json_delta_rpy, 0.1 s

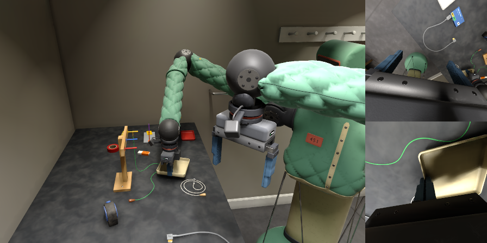R 570 -486 37, 0 0 -100, -86 -51 0, 2. L 780 -53 369, 0 0 -100, 0 -100 0, 110. Camera 1196 156 684, -68 -61 -41, -67 74 0

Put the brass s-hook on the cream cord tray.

{"right": {"position": {"x": -2.5, "y": 1.0, "z": -2.7}, "grip": 0.00}}
